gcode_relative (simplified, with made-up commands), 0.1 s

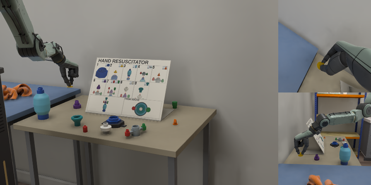R 775 245 873, 10 -1 -99, 99 -9 10, 0, tips 19 42 148, 22 67 150, 8 54 76, -13 52 68. Base. Camera -890 -992 1328, 87 42 -25, 42 -91 -4

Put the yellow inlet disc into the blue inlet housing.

G91 G1 X0.0 Y0.3 Z7.6
